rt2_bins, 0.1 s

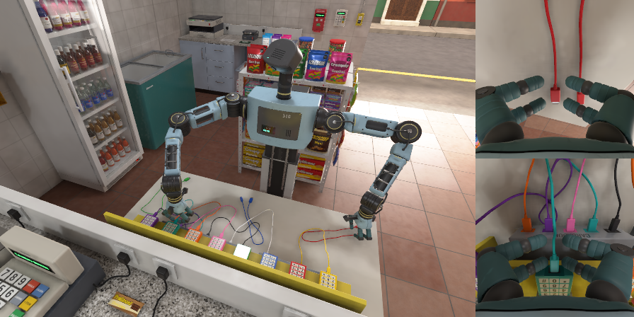R 535 -321 102, 2 -1 -100, -1 100 -1, 18, tips 19 -17 109, 19 17 109, -19 17 109, -19 -17 109. L 256 451 17, 0 0 -100, -93 -37 0, 25, tips 19 21 109, 19 -21 109, -19 -20 109, -19 20 109. Base. Camera 1134 184 1013, -75 -28 -61, -35 94 0

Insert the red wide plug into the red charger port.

0 128 128 128 128 128 128 217 128 128 128 128 127 128 128 128 128 128 128 128 128 128 128 128 128 128 197 128 128 128 128 128 128 128 128 128 128 128 128 128 128 128
